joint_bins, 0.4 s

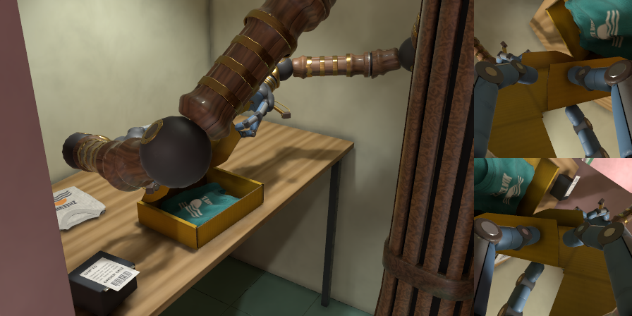R joints 60 38 -98 91 103 -61 -68, 570 25 241, -10 91 -41, 18 42 89, 51, tips 0 -37 178, 31 0 177, -1 34 177, -32 0 177. L joints 91 53 -110 91 121 -66 -85, 537 289 239, 12 -90 -41, -27 37 -89, 61, tips 0 40 179, 40 0 179, 0 -41 179, -39 0 179. Torso joints 597. Base. Camera -461 1039 829, 64 -64 -43, -71 -70 -1

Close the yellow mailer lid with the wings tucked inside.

142 120 117 130 122 127 96 70 128 126 128 131 128 129 128 130 129 125 128 129 137 123 120 128 123 127 96 77 128 128 128 128 128 128 129 129 128 128 128 128 128 128 128 128
